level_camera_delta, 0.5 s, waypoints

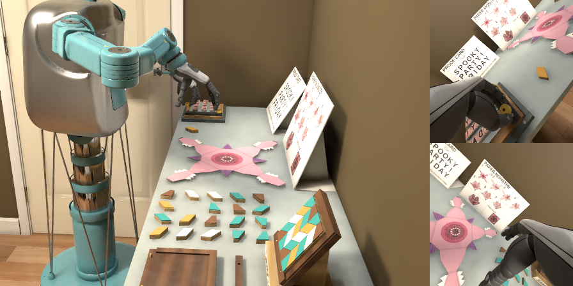R -44 476 1475, 0 100 0, 100 0 -5, 96, tips 15 -12 123, 21 106 124, 4 106 125. L -103 655 2051, 0 100 0, -98 0 21, 18, tips 16 -30 124, 24 -62 125, 6 -63 124. Base. Camera 733, 1 38 93, 100 -3 0

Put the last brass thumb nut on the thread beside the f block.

R500500500t500500500i500500500 L502514502500499500486t502487496i498507498m500504498 B500500500
